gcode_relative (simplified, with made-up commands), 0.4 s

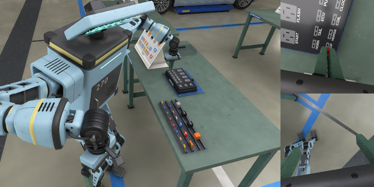R 372 -425 332, 0 0 -100, 0 -100 0, 110. L 221 655 88, 0 0 -100, -72 -70 0, 4. Base. Camera 633 -694 952, -34 69 -64, 88 47 4

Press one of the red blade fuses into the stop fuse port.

T2 G91 G1 X0.2 Y1.1 Z-0.6 A0.0 B0.0 C0.0 S0.4
